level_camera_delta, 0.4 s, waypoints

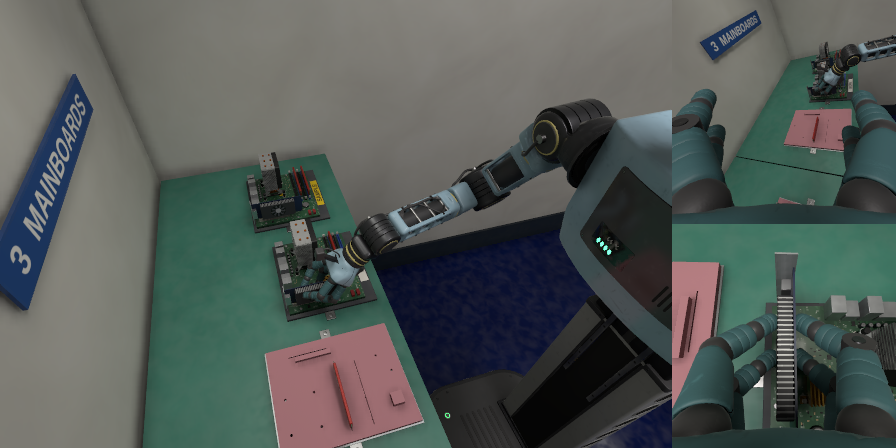R -62 756 513, -67 72 -15, -26 -4 96, 11, tips 19 -12 131, 19 15 131, -19 14 131, -19 -13 131. L 185 395 33, -61 18 77, 77 36 53, 112, tips 19 66 131, 19 -66 131, -19 -66 131, -19 66 131. Base. Camera 813, -1 72 70, 100 1 0

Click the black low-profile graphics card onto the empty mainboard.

R507451475502487494517t500491500i500508500m500509499r500491500 L500501499500500500500 B500500500
